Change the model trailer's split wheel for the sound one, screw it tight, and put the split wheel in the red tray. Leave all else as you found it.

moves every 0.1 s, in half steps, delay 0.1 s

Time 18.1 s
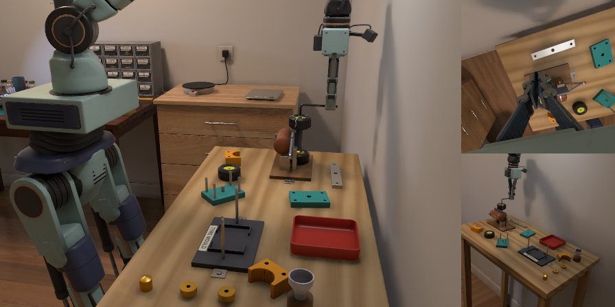C520 R566563514500600500482500402003e483465522

R498502538500444500500
R494502536502446500500
R490502535502446500500
R486502534502444500500
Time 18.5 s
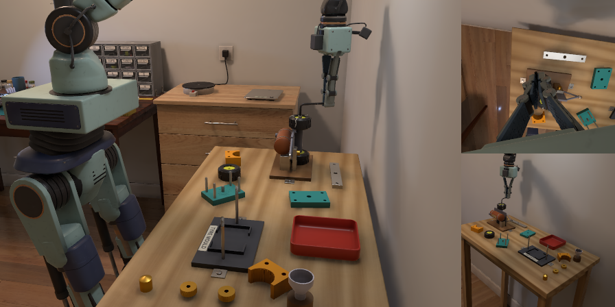C520 R566563522500600499524499403003e482465523

R482502533502444500500
R479502530502446500500
R476502527502446500500
R474500527502444500500
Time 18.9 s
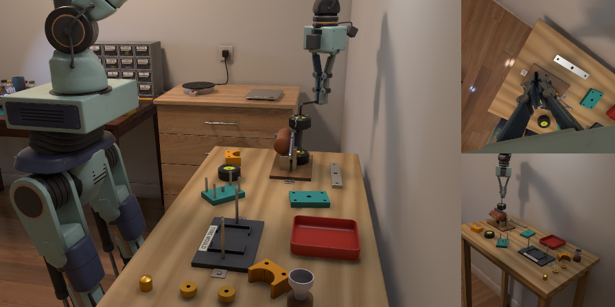C520 R562563529500600499562499422003e480462523

R471500522502444500500
R469500520502446500500e484480498
R468500515502446502500
R475496511502460502500
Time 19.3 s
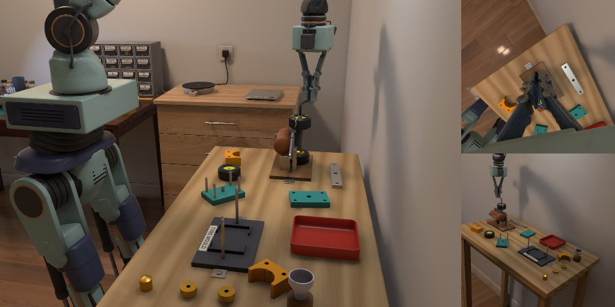C520 R556563534501600500589499454003e476457523

R489488506502482502500
R500484508
R505488515
R505496515
